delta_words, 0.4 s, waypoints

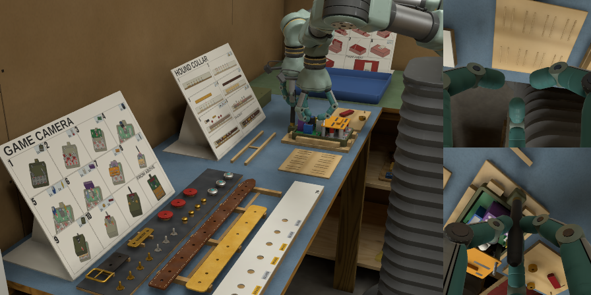R 231 542 1701, 2 100 -2, 24 1 97, 10, tips 0 -14 146, 10 6 146, -12 6 146. L 249 511 1437, 1 100 0, -27 0 96, 29, tips 0 23 133, 20 -11 133, -19 -11 133. Base. Camera 663, 0 38 92, 100 0 0

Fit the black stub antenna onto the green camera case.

R right 1 down 3 near 1 tipaway 1 cw 24 close 10t499515492i485489490m517491490 L right 0 tipaway 0 open 1t500501500i499499500m500500500 B500500500
